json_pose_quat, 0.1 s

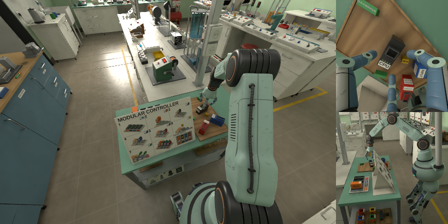R 510 -280 101, 6 1 -100, -98 -20 -6, 70, tips 0 -43 147, 37 22 147, -37 22 147. Base. Camera 44 183 728, 60 -22 -77, -35 -94 0
{"arm": {"position": [0.510, -0.280, 0.101], "rotation": [0.025, -0.776, 0.630, -0.021], "gripper": 0.070, "thumb": [0.000, -0.043, 0.147], "index": [0.037, 0.022, 0.147], "middle": [-0.037, 0.022, 0.147]}, "base": [0.000, 0.000, 0.000]}

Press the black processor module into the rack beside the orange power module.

{"arm": {"position": [0.510, -0.279, 0.095], "index": [0.037, 0.021, 0.147], "middle": [-0.037, 0.021, 0.147]}}
